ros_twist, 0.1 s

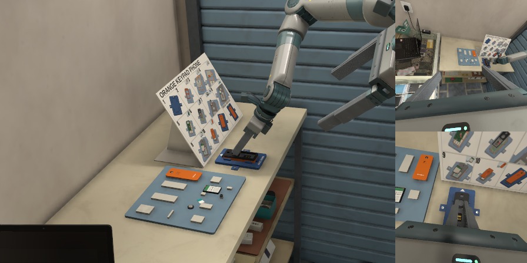R 465 -559 891, 41 -36 -84, -65 -76 0, 14. L 516 111 1359, 38 -65 -66, -61 -71 35, 128. Base. Camera 996 877 1757, -24 -86 -46, -95 30 -8

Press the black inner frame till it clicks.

right_twist: {linear: {x: 0.075, y: 0.068, z: 0.114}, angular: {x: 0.00, y: 0.00, z: 0.00}}
right_gripper: {position: 0.014}
left_twist: {linear: {x: -0.003, y: -0.004, z: 0.001}, angular: {x: 0.00, y: 0.00, z: 0.00}}
left_gripper: {position: 0.128}
cmd_vel: {linear: {x: 0.000, y: 0.000}, angular: {z: 0.00}}
